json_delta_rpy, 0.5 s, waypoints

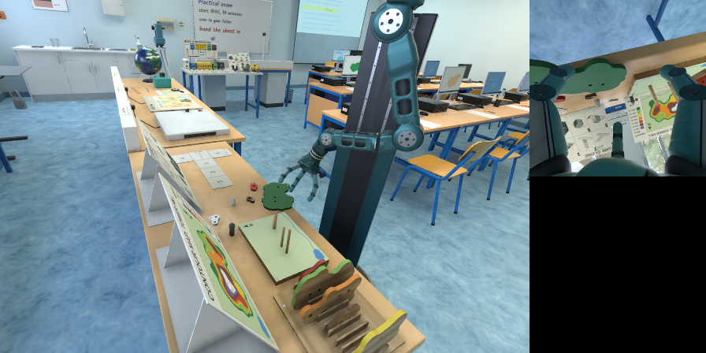R 188 -185 866, 66 -16 -73, 71 45 54, 136, tips 0 -76 153, 65 38 153, -66 38 153. Base. Camera 1022 147 1407, -76 -43 -49, -53 85 7

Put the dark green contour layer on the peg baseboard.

{"arm": {"position": {"x": 16.7, "y": -22.1, "z": -0.7}, "rotation": {"roll": -3.9, "pitch": 22.7, "yaw": 38.3}, "grip": 0.90, "thumb": {"thumb_x": 0.0, "thumb_y": 0.6, "thumb_z": -0.6}, "index": {"index_x": 0.0, "index_y": -0.2, "index_z": -0.8}, "middle": {"middle_x": 0.5, "middle_y": -0.5, "middle_z": -0.8}}}
